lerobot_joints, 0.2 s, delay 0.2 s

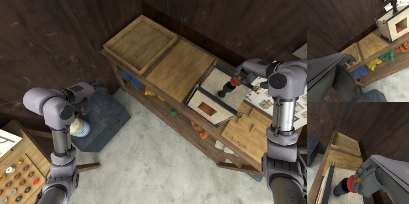R joints 22 37 114 48 -93 -1, 528 -381 417, 0 0 -100, 94 35 0, 10, tips 15 35 124, 22 60 125, 5 59 125, -12 42 56, -28 39 51. L joints 9 20 131 36 -100 -8, 450 271 361, 0 0 -100, -86 50 0, 96, tips 15 25 117, 27 -118 116, 5 -119 117, -17 -119 114, -42 -113 95. Torso joints 786. Base. Head 0 68. Camera 216 0 934, 37 0 -93, 0 -100 0
{"right_j1.pos": 22.4, "right_j2.pos": 37.4, "right_j3.pos": 114.1, "right_j4.pos": 48.3, "right_j5.pos": -93.3, "right_j6.pos": -0.9, "right_grip.pos": 10, "right_thumb_x.pos": 15.0, "right_thumb_y.pos": 34.5, "right_thumb_z.pos": 123.9, "right_index_x.pos": 21.6, "right_index_y.pos": 59.6, "right_index_z.pos": 125.0, "right_middle_x.pos": 5.0, "right_middle_y.pos": 59.5, "right_middle_z.pos": 125.1, "right_ring_x.pos": -11.7, "right_ring_y.pos": 42.4, "right_ring_z.pos": 55.9, "right_little_x.pos": -27.6, "right_little_y.pos": 39.4, "right_little_z.pos": 50.9, "left_j1.pos": 8.8, "left_j2.pos": 19.9, "left_j3.pos": 131.4, "left_j4.pos": 35.9, "left_j5.pos": -100.3, "left_j6.pos": -7.8, "left_grip.pos": 100, "left_thumb_x.pos": 15.0, "left_thumb_y.pos": 25.4, "left_thumb_z.pos": 116.9, "left_index_x.pos": 27.4, "left_index_y.pos": -118.2, "left_index_z.pos": 116.3, "left_middle_x.pos": 5.0, "left_middle_y.pos": -119.1, "left_middle_z.pos": 117.0, "left_ring_x.pos": -17.5, "left_ring_y.pos": -119.5, "left_ring_z.pos": 113.8, "left_little_x.pos": -42.1, "left_little_y.pos": -112.8, "left_little_z.pos": 95.4, "t1.pos": 786.3, "forward.pos": 0.0, "left.pos": 0.0, "turn_left.pos": 0.0, "pan.pos": -0.1, "tilt.pos": 68.5}

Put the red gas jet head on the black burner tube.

{"right_j1.pos": 22.0, "right_j2.pos": 38.0, "right_j3.pos": 114.3, "right_j4.pos": 48.7, "right_j5.pos": -92.8, "right_j6.pos": -0.7, "right_grip.pos": 0, "right_thumb_x.pos": 16.1, "right_thumb_y.pos": 44.9, "right_thumb_z.pos": 120.3, "right_index_x.pos": 21.6, "right_index_y.pos": 53.8, "right_index_z.pos": 123.2, "right_middle_x.pos": 5.0, "right_middle_y.pos": 55.1, "right_middle_z.pos": 123.2, "right_ring_x.pos": -11.6, "right_ring_y.pos": 42.5, "right_ring_z.pos": 55.8, "right_little_x.pos": -27.4, "right_little_y.pos": 39.5, "right_little_z.pos": 50.9, "left_j1.pos": 8.8, "left_j2.pos": 19.8, "left_j3.pos": 131.4, "left_j4.pos": 35.9, "left_j5.pos": -100.2, "left_j6.pos": -7.8, "left_grip.pos": 100, "left_thumb_x.pos": 14.9, "left_thumb_y.pos": 25.0, "left_thumb_z.pos": 117.3, "left_index_x.pos": 27.6, "left_index_y.pos": -119.0, "left_index_z.pos": 115.5, "left_middle_x.pos": 5.0, "left_middle_y.pos": -119.8, "left_middle_z.pos": 117.7, "left_ring_x.pos": -17.4, "left_ring_y.pos": -119.5, "left_ring_z.pos": 113.8, "left_little_x.pos": -42.1, "left_little_y.pos": -114.4, "left_little_z.pos": 94.0, "t1.pos": 786.4, "forward.pos": -0.1, "left.pos": -0.1, "turn_left.pos": 0.0, "pan.pos": -0.1, "tilt.pos": 68.5}
